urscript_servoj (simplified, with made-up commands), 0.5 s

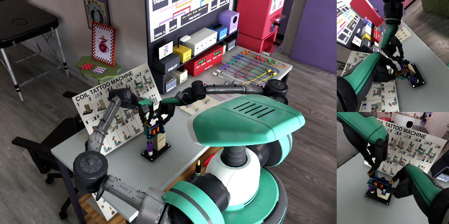R joints 80 75 -69 129 70 -56 67, 464 -151 1061, 3 44 -90, 100 1 4, 3, tips 15 34 124, 16 59 126, 7 44 63, -10 43 56, -22 42 51. L joints 109 24 -93 85 121 -58 -28, 484 -74 1103, 0 -4 -100, -9 99 -4, 0, tips 7 -37 126, 24 -55 125, 7 -44 71, -9 -40 65, -21 -40 57. Torso joints 279. Base. Camera -223 566 1950, 51 -56 -65, -74 -67 0
right: servoj([1.3996, 1.3060, -1.2097, 2.2555, 1.2226, -0.9697, 1.1643])
right: rq_move(248)
right: set_thumb([0.015, 0.034, 0.124])
right: set_index([0.016, 0.059, 0.126])
right: set_middle([0.007, 0.044, 0.063])
right: set_ring([-0.010, 0.043, 0.056])
right: set_little([-0.022, 0.042, 0.051])
left: servoj([1.9108, 0.4150, -1.6305, 1.4815, 2.1032, -1.0110, -0.4916])
left: rq_move(255)
left: set_thumb([0.007, -0.037, 0.126])
left: set_index([0.024, -0.055, 0.125])
left: set_middle([0.007, -0.044, 0.071])
left: set_ring([-0.009, -0.040, 0.065])
left: set_little([-0.021, -0.040, 0.057])
set_torso([0.279])
set_base([0.000, 0.000, 0.0000])

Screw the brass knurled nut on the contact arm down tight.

right: servoj([1.3999, 1.3053, -1.2097, 2.2566, 1.2222, -0.9704, 1.1655])
right: rq_move(255)
right: set_thumb([0.018, 0.051, 0.118])
right: set_index([0.019, 0.042, 0.120])
left: servoj([1.9101, 0.4145, -1.6303, 1.4806, 2.1031, -1.0101, -0.4928])
left: rq_move(232)
left: set_thumb([0.015, -0.030, 0.125])
left: set_index([0.016, -0.064, 0.125])
left: set_ring([-0.010, -0.041, 0.065])
left: set_little([-0.022, -0.040, 0.056])
set_base([0.000, 0.000, 0.0002])
